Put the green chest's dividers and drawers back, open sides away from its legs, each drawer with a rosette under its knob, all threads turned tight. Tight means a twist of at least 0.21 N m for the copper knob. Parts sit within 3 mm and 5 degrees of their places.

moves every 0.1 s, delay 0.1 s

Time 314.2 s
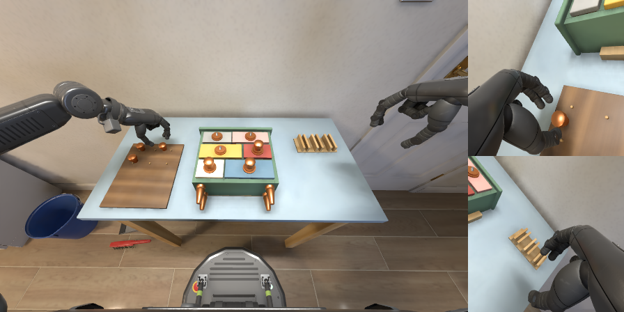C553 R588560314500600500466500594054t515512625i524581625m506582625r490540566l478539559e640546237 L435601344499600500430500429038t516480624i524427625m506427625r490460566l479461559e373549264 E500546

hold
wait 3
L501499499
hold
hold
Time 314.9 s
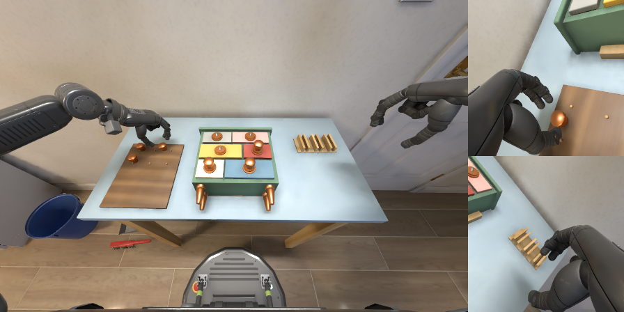C553 R588560314500600500466500594054t515512625i524581625m506582625r490540566l478539559e640546237 L435601344499600500430500429038t516480624i524427625m506427625r490460566l479461559e373550265 E500546

hold
L501506501500500499500
L501512502
L501517502499500499500
L500516501
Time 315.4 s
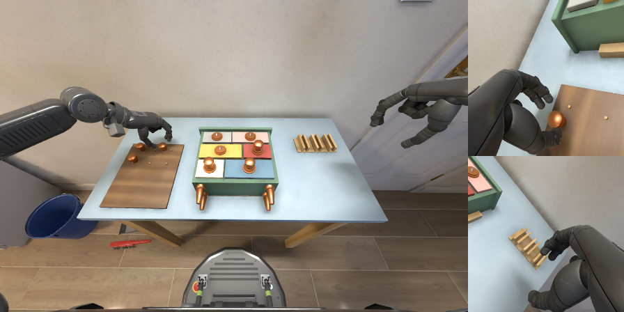C553 R588560314500600500466500594054t515512625i524581625m506582625r490540566l478539559e640546238 L436604345500600500430500429038t516480624i524427625m506427625r490460566l479461559e374550265 E500546

L500510499
hold
L499499499
hold
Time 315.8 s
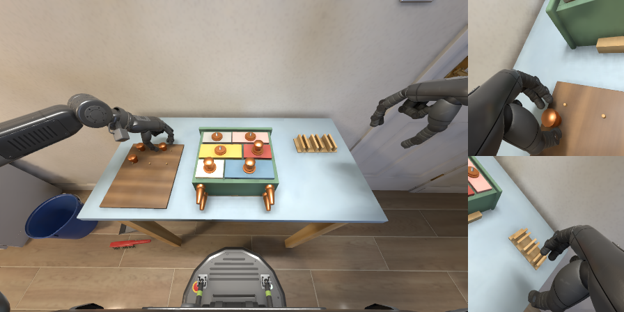C553 R588560314500600500466500594054t515512625i524581625m506582625r490540566l478539559e640546237 L436608345501600500430500429038t516480624i524427625m506427625r490460566l479461559e374552266 E500546

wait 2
Lt499498500i500502500m501503500
Lt499496500i500504500m501505500
Lt500496500m500505500
Lt500496500i500504500m500505500
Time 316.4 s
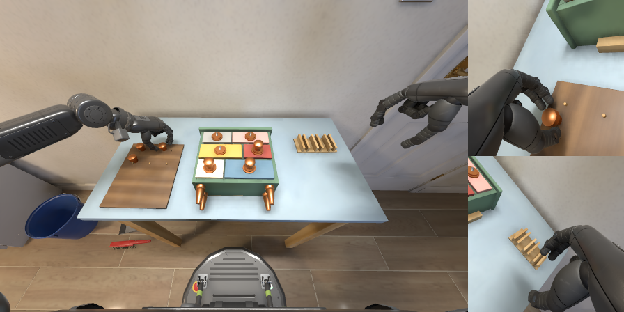C553 R588560314500600500466500594054t515512625i524581625m506582625r490540566l478539559e640546237 L436608345500600500430500429032t515477624i524429625m507431625r490460566l479461559e374552266 E500546

Lt500496500i500503500m500505500
Li500504500m500505500
Lt500496500m500505500
Lt500501500i500504500m500501499
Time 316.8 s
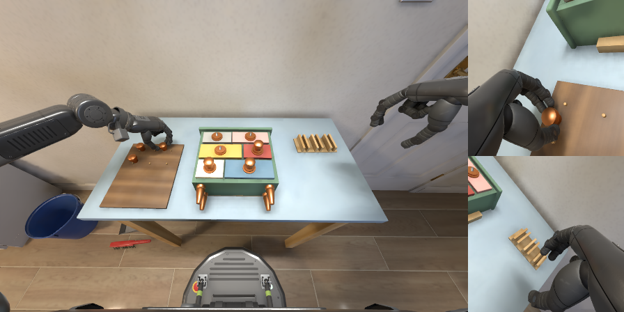C553 R588560314500600500466500594054t515512625i524581625m506582625r490540566l478539559e640546237 L436608345500600500430500429024t515474624i524434625m506436626r490460566l479461559e374552266 E500546

Lm500500499
Li500504501
Li500504500
Li500502500
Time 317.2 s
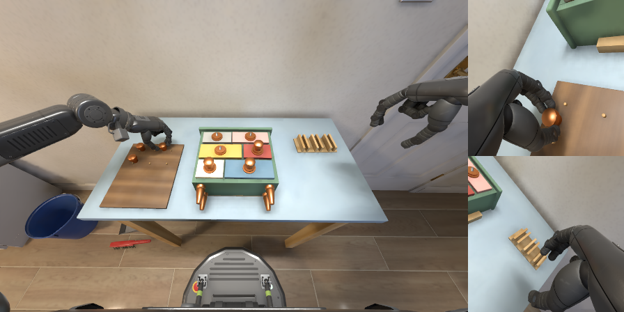C553 R588560314500600500466500594054t515512625i524581625m506582625r490540566l478539559e640546237 L436608345500600500430500429024t515475624i524437626m507436625r490460566l479461559e374552266 E500546

Lt501493499i499501499m500502499
Lt501489498i499502499m500504499r500500497l500500498
Lt501492498m500502499l501500497
L500495500t500493498i499504499m500503499r500500497
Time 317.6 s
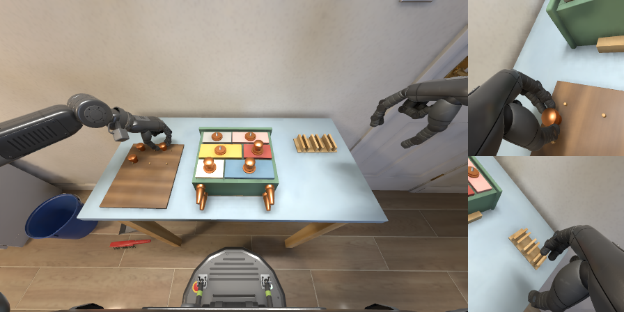C553 R588560314500600500466500594054t515512625i524581625m506582625r490540566l478539559e640546237 L436608345500600500430500429021t515473624i524437625m507436625r490460564l479461558e374552266 E500546

L500488500t500492498i499505498m499504498r500500497l501499497
L501477500500499500500t500491498r500500497
L503468499500498500500r500500497l500500498
L507461499500495500500m500504499r500500497l500500498
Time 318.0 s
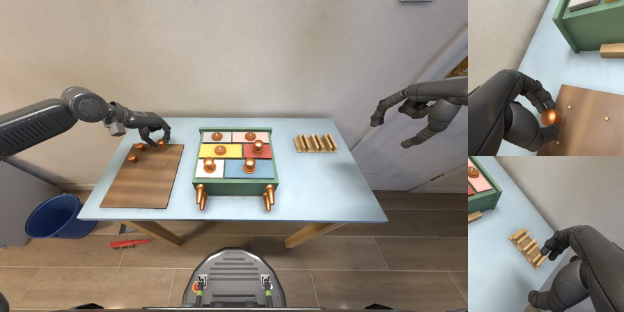C553 R588560314500600500466500594054t515512625i524581625m506582625r490540566l478539559e640546237 L436602345500600499431500428021t515473624i523438625m506437624r490460561l479460555e374551265 E500546

L513460498500490500500t501490498l500500498e503484504
L520461498500485500500e505480507
L526465498500481500500i499505499m500505499r499499498l500499499e509481513
L533469497500476500500t501489497i499506498m500506498l500499499
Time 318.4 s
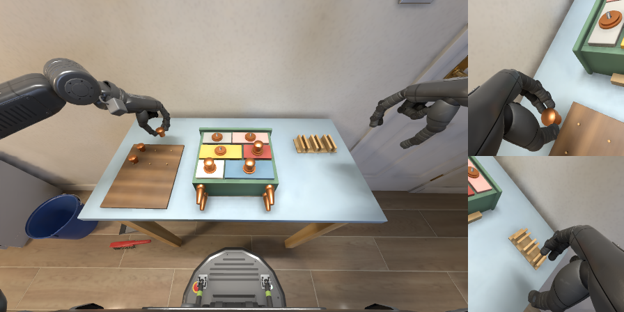C553 R588560315500600500466500594054t515512625i524581625m506582625r490540566l478539559e640546238 L442587345501600500443500418021t515473624i523437625m506437625r491460558l479460553e375545267 E500546

L540471497500471500500t501487497i499507498
L545475496500466500500r500498499l500499499
L551478496500462500500
L553482496500460500500l500499499e559466547
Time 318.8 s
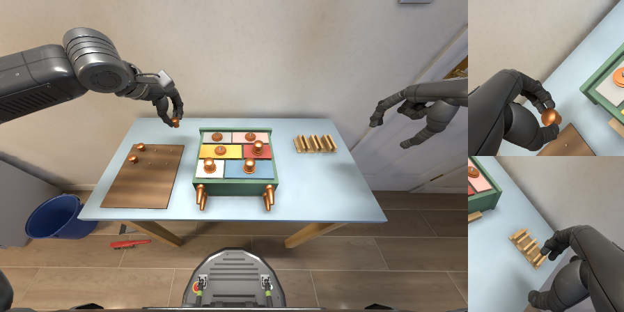C553 R588560315500600500466500594054t515512625i524581625m506582625r490540566l478539559e640546238 L459576344500600500482500402020t515473624i523438625m506437625r490458557l478459551e383537278 E500546

L554485496500460500500e569465544
L555488495500459500500
L556490495500458500500e586475533
L556493494499458500500e592469519
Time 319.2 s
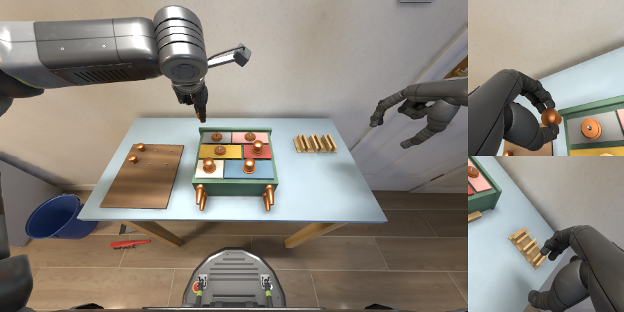C553 R588560315500600500466500594054t515512625i524581625m506582625r490540566l478539559e640546237 L481571343500600500538500407020t515473624i523438625m506437625r490458556l478458551e409524296 E500546

L556494495500458500500e595464504
L553495495501459500500e589481499
L550497495501461500500e581508502
L541500496500469499500e564519502
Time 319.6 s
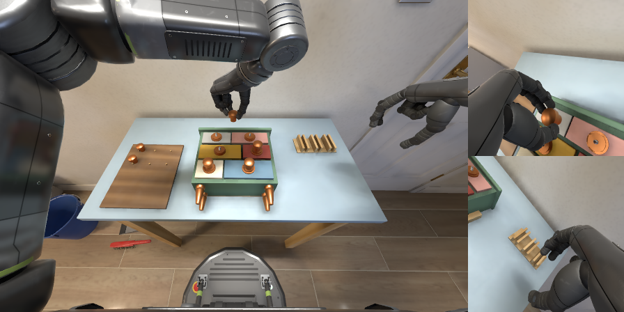C553 R588560315500600500466500594054t515512625i524581625m506582625r490540566l478539559e640546238 L504569341500600500583500444020t515473624i523438625m506437625r490458556l478458551e446513301 E500546

L528502497500479499500e546512497
L514507498500488500500
L505511498500495500500
L500508499
